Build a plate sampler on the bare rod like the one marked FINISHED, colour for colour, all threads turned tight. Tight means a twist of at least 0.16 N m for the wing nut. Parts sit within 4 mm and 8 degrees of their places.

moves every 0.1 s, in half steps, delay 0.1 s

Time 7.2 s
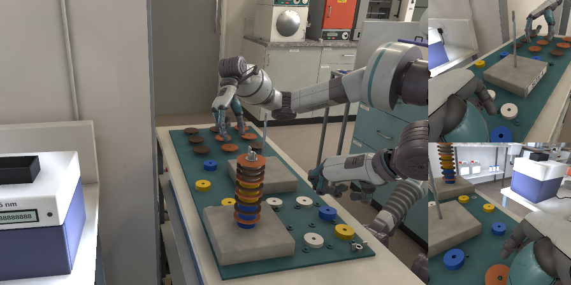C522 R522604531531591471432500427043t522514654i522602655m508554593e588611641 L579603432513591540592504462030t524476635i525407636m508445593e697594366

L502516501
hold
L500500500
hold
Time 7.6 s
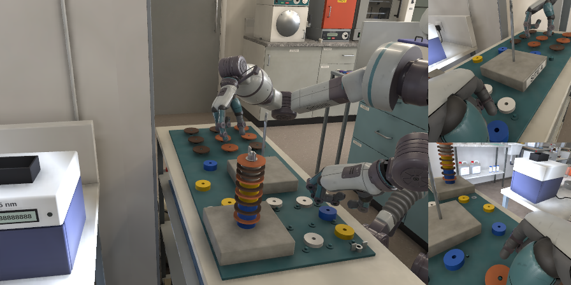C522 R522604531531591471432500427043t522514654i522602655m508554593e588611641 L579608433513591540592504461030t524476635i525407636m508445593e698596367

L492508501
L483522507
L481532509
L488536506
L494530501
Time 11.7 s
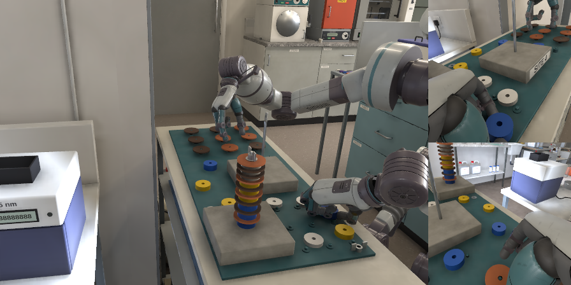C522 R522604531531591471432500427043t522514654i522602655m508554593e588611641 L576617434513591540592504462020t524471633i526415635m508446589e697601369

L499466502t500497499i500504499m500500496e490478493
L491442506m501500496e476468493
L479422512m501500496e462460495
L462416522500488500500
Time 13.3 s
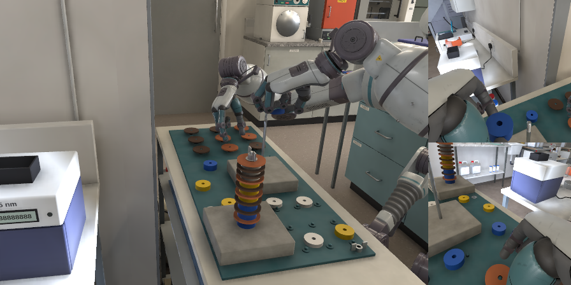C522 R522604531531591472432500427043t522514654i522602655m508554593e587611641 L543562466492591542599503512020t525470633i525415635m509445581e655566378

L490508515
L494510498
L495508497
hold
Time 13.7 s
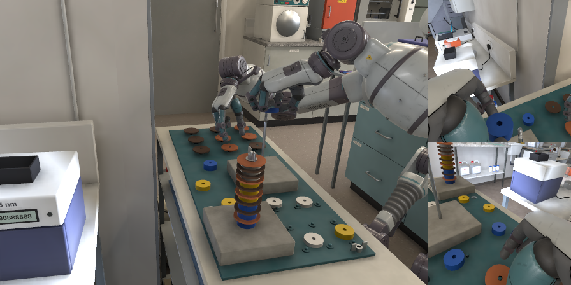C522 R522604531531591471432500427043t522514654i522602655m508554593e587611641 L541563469491590542599504513020t525470633i525415635m509445581e651565381

L499502502
hold
hold
R490518493 L501502513505500503500
R482534487 L503504527509500504500
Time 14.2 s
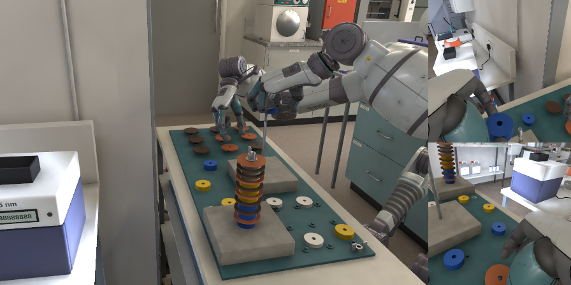C522 R522604531531591471432500427043t522514654i522602655m508554593e587611641 L541563469491590542599504513020t525470633i525415635m509445581e651566381

R484542489 L504506537513500506500
R490538493 L503504534513500506500
R497530498 L503502524
R498518499 L501502513
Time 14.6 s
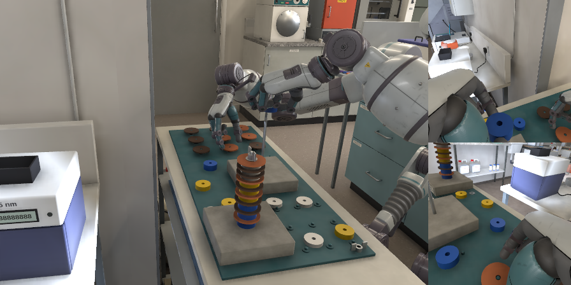C522 R519611529531591471432500427043t522514654i522602655m508554593e588612640 L541564476488587548599507513020t524470633i525415635m509445581e651571382

R500508500 L498504506
L498506503
L496506502
L497506500
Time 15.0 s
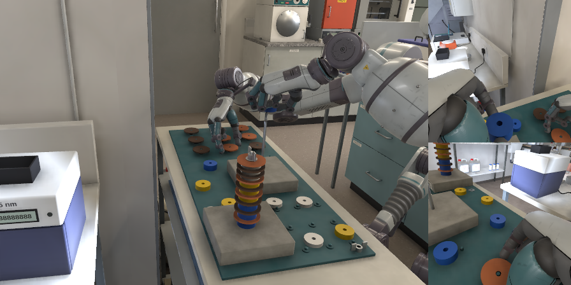C522 R519614529531591471432500427043t522514654i522602655m508554593e589613640 L541565477487586549599507513020t524470633i525415635m509445581e651572383

L497504500
Lt499499500
hold
hold
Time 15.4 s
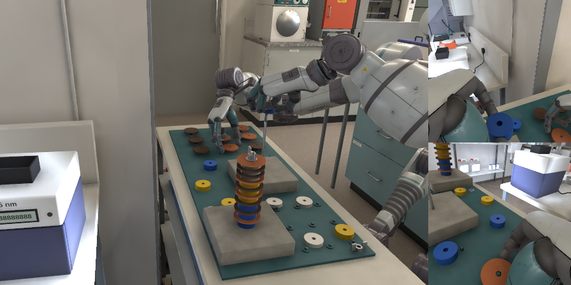C522 R519614529531591471432500427043t522514654i522602655m508554593e589613640 L540566477487586549599507513020t524470633i525415635m509445581e650572383

R500502500
R500504500
hold
R500502500
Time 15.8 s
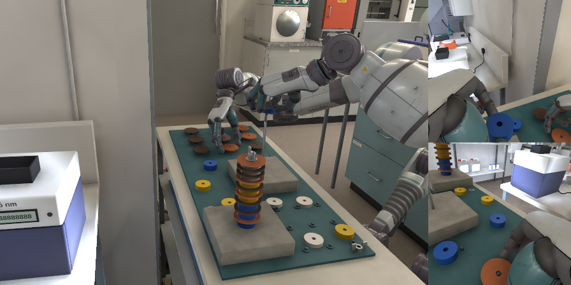C522 R519614529531591471432500427043t522514654i522602655m508554593e589614640 L540566478487586549599507513020t524470634i525415635m509445581e650572383

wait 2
R500504500
R500506500
Rt499500500
hold
Rt498500499
hold
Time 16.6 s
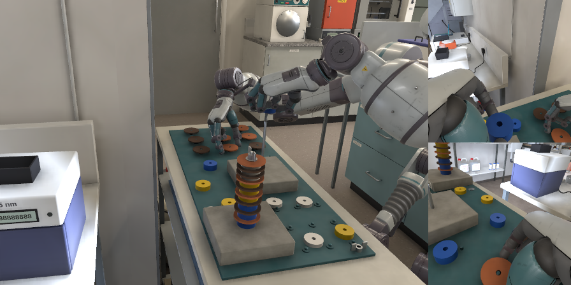C522 R519614529531591472432501427043t522514653i522602655m508554593e589613640 L541565478487586549599507513020t524470634i525415635m509445581e650572383

hold
L497502500
Rt498501500
L497504500
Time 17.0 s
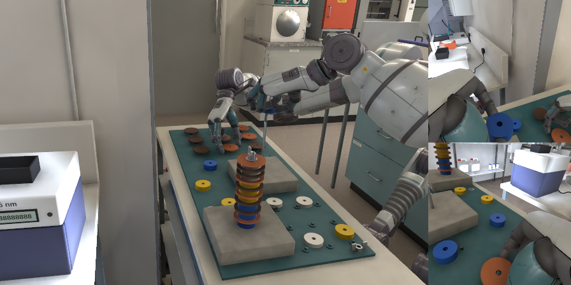C522 R519614529531591471432500427044t522514653i522602655m508554593e589614640 L541565478487586549599507513020t524470634i525415635m509445581e650572383

Ri499500500 L497504500
L497506500
L497506500
Rt498501501
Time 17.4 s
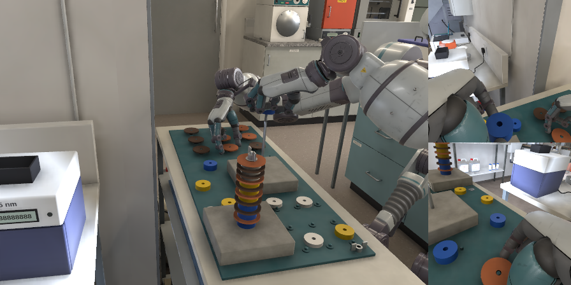C522 R519614529531591472432500427043t522514653i521602655m508554593e589614640 L540566478487586549599507513020t524470634i525415635m509445581e650573383

hold
hold
R497502498t497501500 L500506500502500497500
R496498495t498501500i500498500 L500512500503500495500
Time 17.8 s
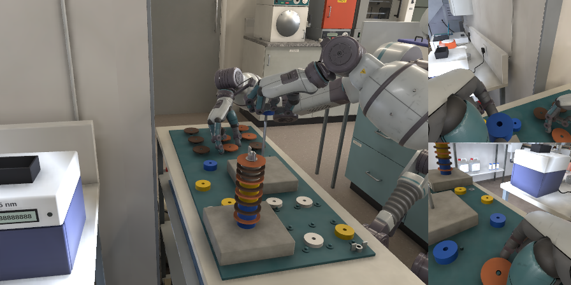C522 R519614529531591472432501427043t522514654i521602655m508554593e589613640 L540567478487586549599507513020t524470634i525415635m509445581e650573383

R496498495t499504500i500495500 L498534499
Rt501504500 L498556499500500497500e511526498
Rt501504500i501495500 L500576500e517538497
R500498500t501504500i501495500 L500580500e518544498
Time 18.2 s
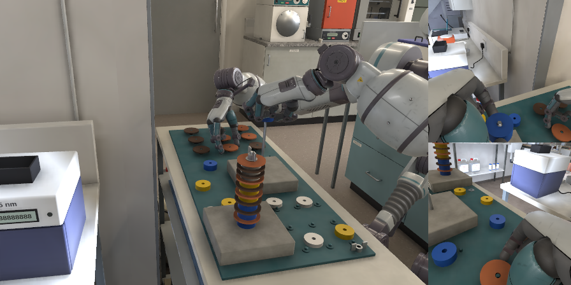C522 R519614529531591472432500427039t521517654i521598655m508554593e588613640 L540573478490586551599504513020t524470634i525415635m509445581e651577383

R500500500t500504500i500495500 L500586500e520552499
Rt500504500i500495500 L500584500e520550499
Rt500500499i500499500m500500499 L502584501e523550499
Rt501504499i501496499m500500498 L502582501e520548502
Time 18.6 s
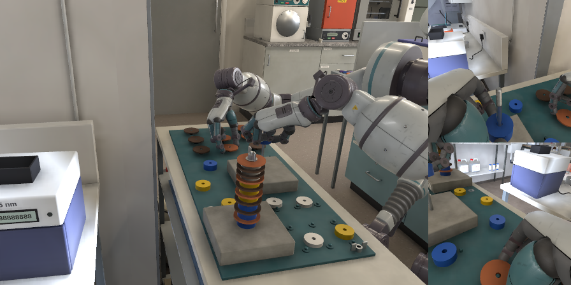C522 R519614529531591471432500427033t521520654i521593655m508554593e588613640 L540590478490586550599504513020t524470634i525415635m509445581e655586383

Rt501505499i501494499m500499496 L500574500e518542503
Rt501506499i501494499m500499496 L500564500e515536503
Rm500500496 L500548500e512526504
Rt500506500m500500496 L501530498i501503499e509516501
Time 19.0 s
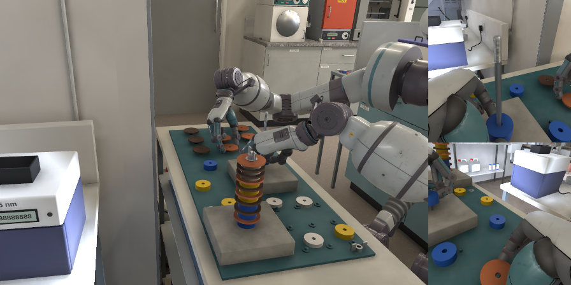C522 R519614529531591471432500427031t522521653i522592654m509553590e588613640 L540605478490586550599504513020t524470634i525415635m509445581e658595384

Rm500500496 L501514498t500499500i500501500
Rm500500496 Lt500501500i500499500
hold
Rm500501497 Lt499502500
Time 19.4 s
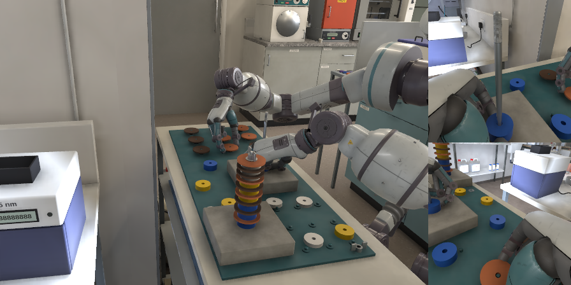C522 R519614529531591471432500427031t521521653i522592654m509554584e588613640 L540609478490586550599504513021t524470633i525414635m509445581e659597384

Li500499500
Lt499505501i499497500
Lt499508501i499494499m500501503
Lm500501507
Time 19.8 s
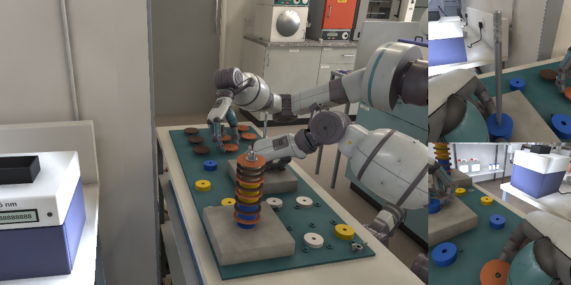C522 R519614529531591471432500427032t521521653i522592654m509555582e588613640 L540609478490586550599504513024t524472633i525411635m509445581e659597384

Lt500507501i500498500m500501509
R500498500 Lt499505500m499500507
R500488500 Lm499499504
R500474500 Lm500499502
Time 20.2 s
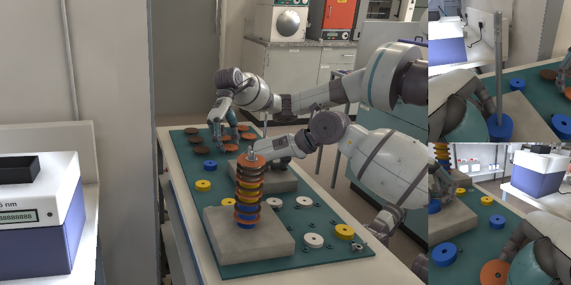C522 R519614529531591471432500427032t521521653i522592654m509555581e588613640 L540609478490586550599504513030t525477633i525408635m509446590e659597384

R501450496 Lt499502501
R504430488 L501500498t499501501m500500501
R509416470 L503496482
R516414453 L506488460t499500501
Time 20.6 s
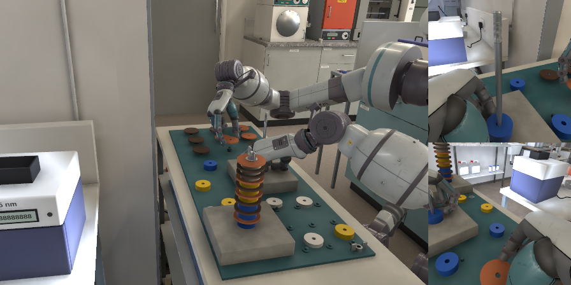C522 R519605528531591471432500427032t521521653i522592654m509555581e584608640 L540609478490586550599504513031t524478633i525408635m509445592e659597384

R519416438 L511480432
R521420432 L516474421t500498500
R516436443 L518470437497500500500e533472470
R511452459 L517466465492500497500t501498499
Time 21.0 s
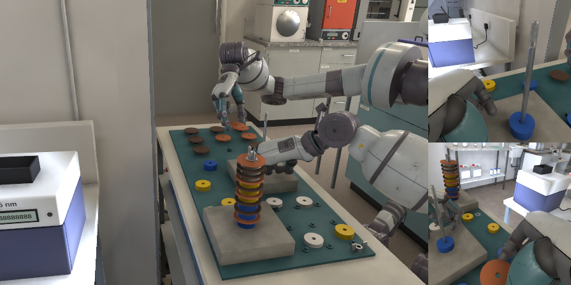C522 R522588516531591472432501427032t521521653i522592654m509555581e573590640 L542606466490586550599504513031t524477634i525408635m508445593e665595379

R507464469e481442499 L516466484490500498500
R506466470e484446499 L516468484488500496500
R505464469e478476482 L517466480488500496500
R507462466e468520458 L521460480488500496500
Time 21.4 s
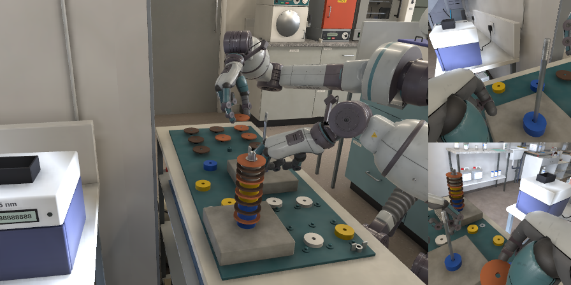C522 R524579509531591472432500427032t521521653i522592654m509555581e568576639 L545599460491589545599504513029t524475633i525408635m508445593e667588375

R507462466e462550439 L521458483487500498500
R507462466e458554427 L521456483487500498500
R508456461e454556412 L525448478485500497500
R512444448e444552388 L534432472482500495500
